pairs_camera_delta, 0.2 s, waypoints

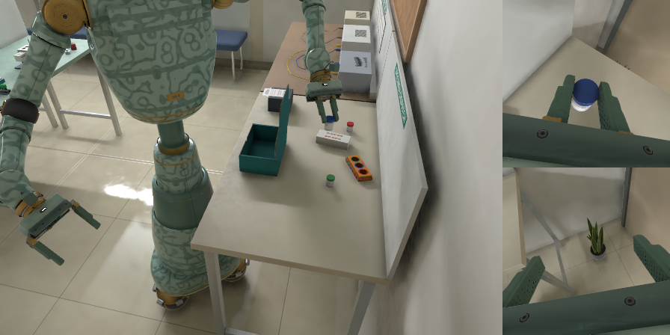R -425 181 885, 77 64 8, -41 58 -70, 110. L 250 -157 1149, 16 95 -26, -98 13 -13, 29. Base. Camera 919, -2 -78 -63

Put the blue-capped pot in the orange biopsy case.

R: position x=+1 y=+21 z=+17 rotation rx=+0.0 ry=+0.0 rz=-0.1 | L: position x=+0 y=+22 z=+18 rotation rx=+0.0 ry=-0.1 rz=+0.0 grip=-29 | base forward=+0 left=+0 turn_left=+0.0
